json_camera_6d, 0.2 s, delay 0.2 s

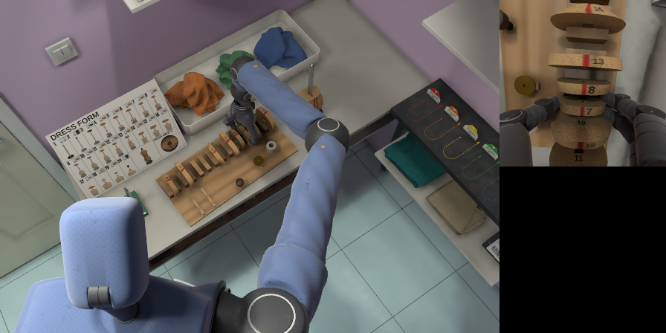R -22 -129 1882, 2 48 88, -61 -69 39, 71, tips 0 -51 177, 15 41 178, -15 44 178. Base. Camera 1668, -5 -45 -89
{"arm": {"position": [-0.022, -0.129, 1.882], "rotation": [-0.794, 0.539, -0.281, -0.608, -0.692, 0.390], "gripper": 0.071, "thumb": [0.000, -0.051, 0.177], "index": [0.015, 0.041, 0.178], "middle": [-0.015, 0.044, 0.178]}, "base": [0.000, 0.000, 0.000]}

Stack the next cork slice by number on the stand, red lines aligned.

{"arm": {"position": [-0.022, -0.129, 1.883], "rotation": [-0.796, 0.537, -0.280, -0.606, -0.693, 0.391], "gripper": 0.086, "thumb": [0.000, -0.059, 0.177], "index": [0.015, 0.051, 0.178], "middle": [-0.015, 0.055, 0.178]}, "base": [0.000, 0.000, 0.000]}
